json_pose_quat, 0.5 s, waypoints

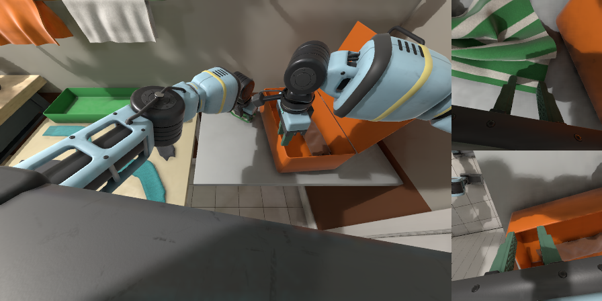R 486 -116 946, 2 -11 -99, 98 19 0, 32. L 701 5 801, 29 -15 -94, -45 -90 0, 31. Base. Head 9 57. Camera 179 11 1307, 53 9 -84, 16 -99 0
{"right": {"position": [0.486, -0.116, 0.946], "rotation": [0.043, 0.637, 0.769, -0.035], "gripper": 0.032}, "left": {"position": [0.701, 0.005, 0.801], "rotation": [0.038, 0.960, -0.226, 0.162], "gripper": 0.031}, "base": [0.000, 0.000, 0.000], "head": [0.162, 0.999]}

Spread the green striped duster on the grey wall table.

{"right": {"position": [0.486, -0.115, 0.946]}, "left": {"position": [0.702, 0.005, 0.796]}, "head": [0.161, 0.999]}
